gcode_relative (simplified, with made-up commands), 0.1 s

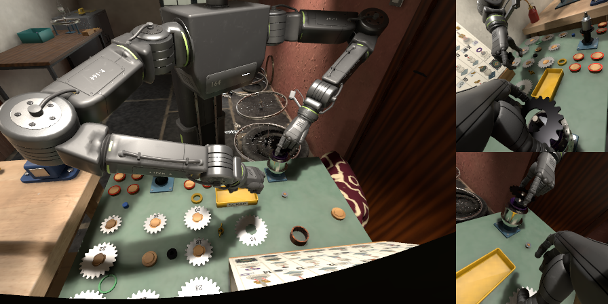R 360 -129 932, -20 5 -98, 26 97 0, 33, tips 13 8 92, 13 71 93, 5 37 62, -8 34 55, -18 33 50. L 307 75 947, -25 -8 -97, -34 94 0, 50, tips 13 3 104, 12 -82 105, 5 -38 53, -9 -35 47, -18 -35 43. Base. Camera 637 -395 1404, -60 44 -66, 59 80 0

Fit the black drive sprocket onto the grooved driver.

T2 G91 G1 X-0.8 Y0.4 Z-0.9 A0.0 B0.0 C0.0 S35.2
